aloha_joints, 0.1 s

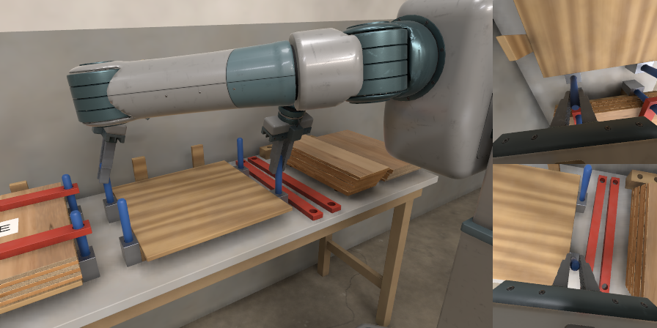R joints 85 -9 -98 112 -113 95 -59, 423 165 134, 31 0 -95, 0 -100 0, 19. L joints 80 61 -86 80 -111 91 -70, 634 602 134, 0 32 -95, -100 0 0, 19. Torso joints 682. Base. Camera -303 685 524, 80 -46 -39, -51 -86 -2
[1.399, 1.062, -1.507, 1.399, -1.944, 1.582, -1.219, 0.15, 1.476, -0.160, -1.711, 1.951, -1.979, 1.660, -1.023, 0.15, 0.682, 0.000, 0.000, 0.000]

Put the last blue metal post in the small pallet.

[1.389, 1.060, -1.509, 1.396, -1.946, 1.569, -1.218, 0.00, 1.466, -0.161, -1.722, 1.948, -1.990, 1.654, -1.021, 0.00, 0.682, 0.000, 0.000, 0.000]
